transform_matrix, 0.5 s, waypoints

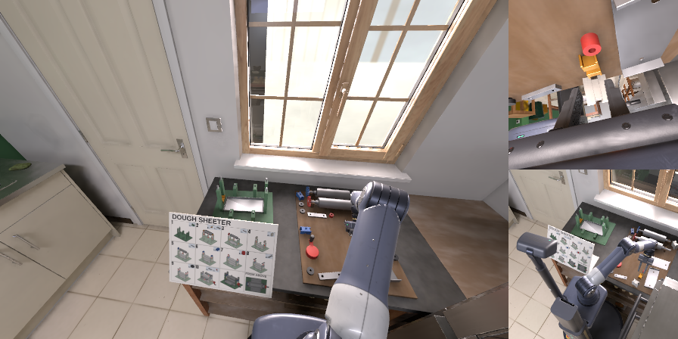R 432 -260 72, -73 0 -68, 0 -100 -1, 35. Base. Camera 28 161 798, 78 8 -61, 10 -99 0
matrix: 0.680 0.004 -0.733 0.432 0.007 -1.000 0.001 -0.260 -0.733 -0.005 -0.680 0.072; gripper: 0.035
base: 0.000 0.000 0.000

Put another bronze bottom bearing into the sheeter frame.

matrix: 0.680 0.004 -0.733 0.432 0.007 -1.000 0.001 -0.263 -0.733 -0.006 -0.680 0.028
